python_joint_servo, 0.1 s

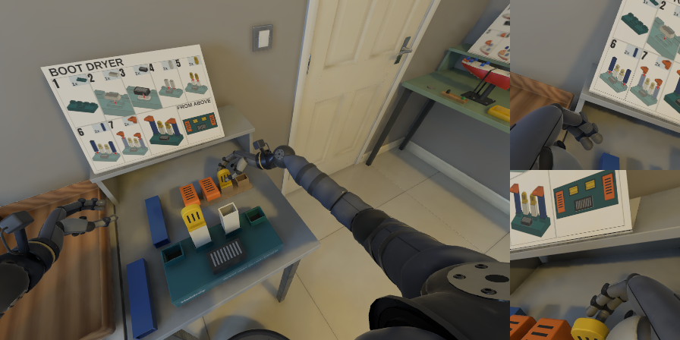R joints 35 26 -34 72 86 -45 11, 637 -90 89, -10 81 -58, 99 13 2, 35, tips 15 22 124, 24 72 126, 6 71 125, -10 40 66, -22 39 60. L joints 3 61 -19 129 19 -45 111, 516 231 190, 46 -68 -57, -83 -56 0, 45, tips 15 -17 124, 23 -77 126, 6 -77 125, -10 -40 66, -22 -39 60. Torso joints 728. Base. Camera 126 -26 640, 65 -23 -73, -33 -94 0
right.servo_j([0.617, 0.460, -0.588, 1.249, 1.494, -0.779, 0.189])
right.gripper.move(0.035)
right.move_thumb(0.015, 0.022, 0.124)
right.move_index(0.024, 0.072, 0.126)
right.move_middle(0.006, 0.071, 0.125)
right.move_ring(-0.010, 0.040, 0.066)
right.move_little(-0.022, 0.039, 0.060)
left.servo_j([0.048, 1.059, -0.332, 2.254, 0.340, -0.779, 1.940])
left.gripper.move(0.045)
left.move_thumb(0.015, -0.017, 0.124)
left.move_index(0.023, -0.077, 0.126)
left.move_middle(0.006, -0.077, 0.125)
left.move_ring(-0.010, -0.040, 0.066)
left.move_little(-0.022, -0.039, 0.060)
torso.move(0.728)
base.move(0.000, 0.000, 0.000)

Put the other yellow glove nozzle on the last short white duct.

right.gripper.move(0.015)
right.move_thumb(0.016, 0.037, 0.124)
right.move_index(0.022, 0.066, 0.127)
right.move_middle(0.004, 0.063, 0.126)
right.move_ring(-0.010, 0.040, 0.067)
right.move_little(-0.021, 0.039, 0.059)
left.gripper.move(0.046)
left.move_thumb(0.015, -0.016, 0.124)
left.move_little(-0.021, -0.039, 0.060)
